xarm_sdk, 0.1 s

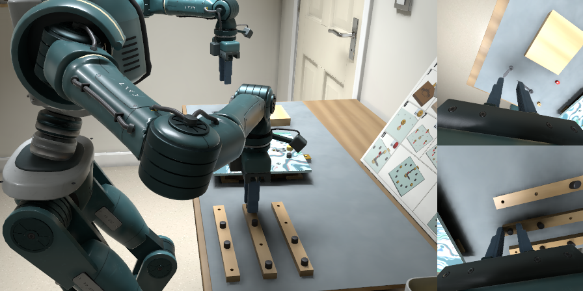R 358 -215 35, 0 0 -100, 1 -100 0, 25. L 374 371 121, 0 0 -100, 27 -96 0, 28. Base. Camera 218 -958 498, 9 91 -41, 99 -10 0
right.set_servo_cartesian([358.3, -214.6, 34.8, -179.8, -0.1, 0.6])
right.set_gripper_position(196)
left.set_servo_cartesian([373.8, 371.1, 121.1, -179.9, 0.0, 15.8])
left.set_gripper_position(214)
base.move(0.0, 0.0, 0.0)

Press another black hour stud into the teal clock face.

right.set_servo_cartesian([358.0, -214.4, 34.9, -179.7, -0.1, 0.6])
left.set_servo_cartesian([373.8, 371.2, 121.1, -179.9, 0.0, 15.8])
base.move(0.1, -0.1, 0.0)
